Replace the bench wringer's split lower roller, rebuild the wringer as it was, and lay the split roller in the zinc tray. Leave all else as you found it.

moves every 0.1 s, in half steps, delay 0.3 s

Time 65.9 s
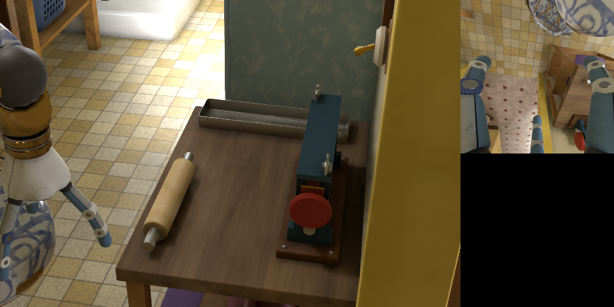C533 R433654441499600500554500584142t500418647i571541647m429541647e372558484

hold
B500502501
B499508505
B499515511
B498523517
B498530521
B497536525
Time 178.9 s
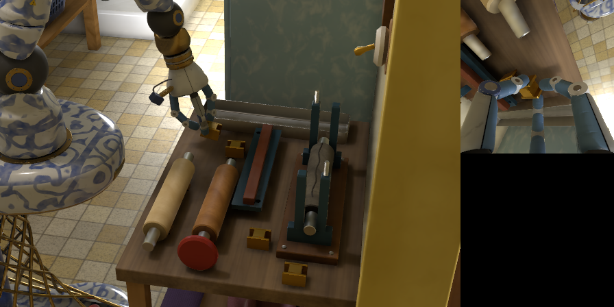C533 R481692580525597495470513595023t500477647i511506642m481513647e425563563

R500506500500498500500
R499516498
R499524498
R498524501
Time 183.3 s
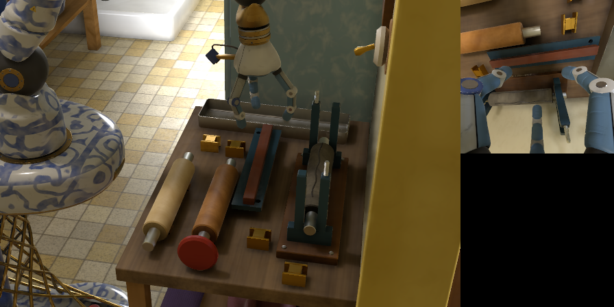C533 R514667551508599491578499562085t500449647i543525647m456525647e435567554

R551494454505538502500
R552504453505538502500
R551512454505538502500
R548518458504536500500
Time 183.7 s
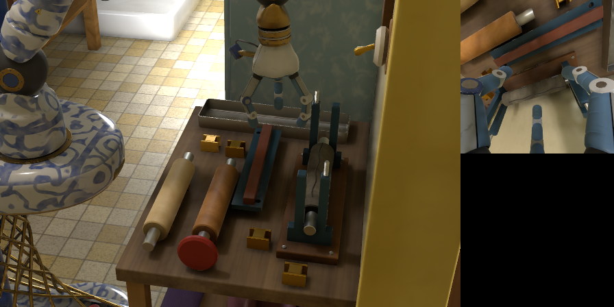C533 R522665544505600493592498538085t500449647i543525647m456525647e442571553

R544522459504536500500
R541522461504538500500
R538522465504538500500
R533518472504536500500
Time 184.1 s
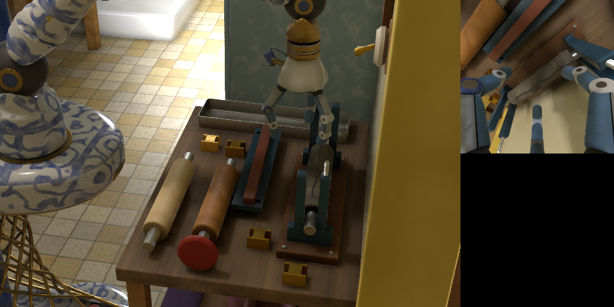C533 R532668534502600496599499511085t500449647i543525647m456525647e453579550

R524522477504528500500
R518532482503516501500
R512532489
R507516496
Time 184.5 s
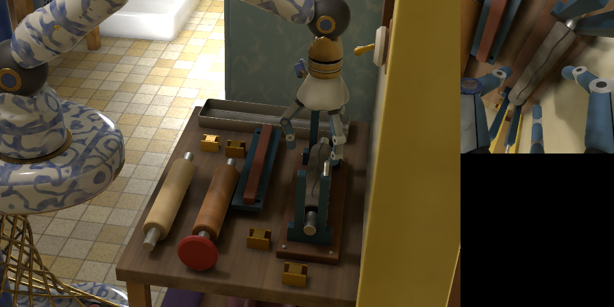C533 R540672527500600499599500484085t500449647i543525647m456525647e462589546

hold
hold
R500500500
hold
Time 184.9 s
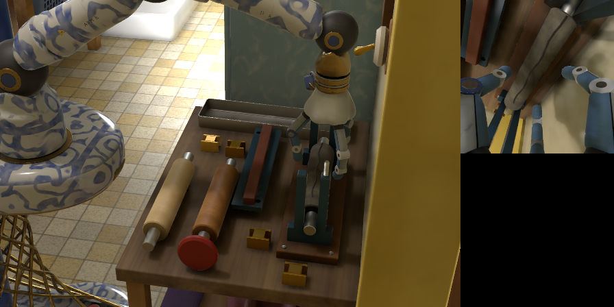C533 R542677525499600500598501480085t500449647i543525647m456525647e466594544

R500502500
R499508498
R499520498
R499532498502500499500
R500542500
R500544500
